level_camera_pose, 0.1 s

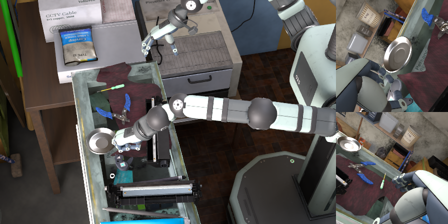R 9 1342 1226, 2 97 -25, -100 0 -5, 81, tips 13 -11 103, 17 89 104, 3 89 106, -10 90 103. L -91 1460 934, 0 100 -6, 100 0 -8, 11, tips 15 -23 90, 14 -55 92, 6 -37 54, -8 -35 49. Camera 1500, 2 80 59, 100 -2 0
R502836557502597475400500495081t500500500i500500500m500500500r500500500 L477865483500600494600500492011t500500500i500500500m500500500r500500500

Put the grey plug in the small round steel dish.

Rt500500499i500500501m500501500 L476864484497600498600503499000t500497498i500505498
